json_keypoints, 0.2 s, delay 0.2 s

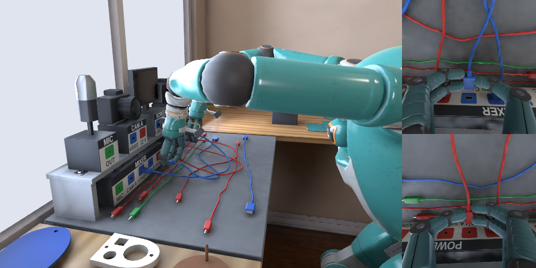R 608 -131 38, 17 2 -99, -3 100 1, 7, tips 0 -13 129, 12 12 130, -12 11 130. L 611 98 36, 19 -2 -98, 3 100 -1, 14, tips 0 17 129, 12 -15 130, -12 -14 131. Base. Camera 308 833 346, 26 -93 -27, -96 -27 -1
{"right": {"points": [587.7, -133.4, 156.4, 608.1, -144.7, 37.9, 607.2, -117.5, 38.3], "thumb": [0.0, -12.8, 129.0], "index": [11.5, 11.6, 130.3], "middle": [-11.5, 11.3, 130.5]}, "left": {"points": [588.5, 99.9, 153.6, 611.5, 115.0, 35.6, 610.3, 80.9, 35.9], "thumb": [0.0, 16.5, 129.1], "index": [11.5, -14.9, 130.1], "middle": [-11.5, -14.4, 130.6]}, "base": [0.0, 0.0, 0.000]}

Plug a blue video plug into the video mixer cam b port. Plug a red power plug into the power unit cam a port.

{"right": {"points": [590.4, -133.6, 151.4, 610.9, -141.3, 33.0, 610.4, -121.3, 33.2], "thumb": [0.0, 7.6, 113.6], "index": [11.5, -6.4, 117.4], "middle": [-11.5, -7.0, 119.1]}, "left": {"points": [591.1, 99.5, 148.6, 614.1, 107.6, 30.7, 613.4, 87.4, 30.9], "thumb": [0.0, -3.7, 115.2], "index": [11.5, 3.0, 119.0], "middle": [-11.5, 3.7, 120.6]}, "base": [-0.2, 0.0, 0.000]}
